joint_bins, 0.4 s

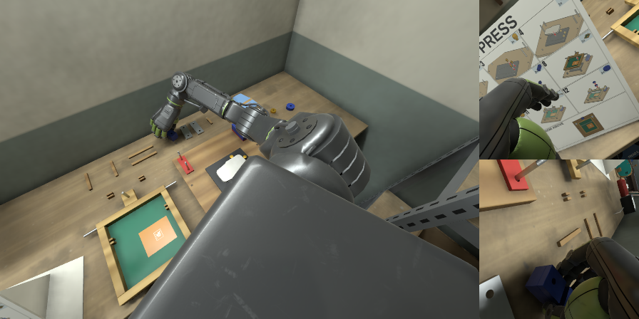R joints 40 35 -19 63 79 -81 -104, 569 -306 829, 37 3 -93, -7 100 1, 26, tips 16 26 124, 21 67 125, 4 67 125, -13 66 121, -28 64 109. L joints -15 52 36 133 74 -88 -5, 332 357 969, -1 -1 -100, -91 42 0, 96, tips 15 12 123, 21 -106 124, 4 -106 125, -13 -107 122, -28 -104 102. Torso joints 428. Base. Head -57 57. Camera 60 -58 1383, 29 -45 -84, -84 -54 0

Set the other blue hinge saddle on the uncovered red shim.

124 144 137 185 131 114 184 28 128 128 128 128 128 128 128 128 128 128 128 128 128 128 128 128 128 128 128 128 128 128 255 128 128 128 128 128 128 128 128 128 128 128 128 128 128 128 128 128 128 128 128 128
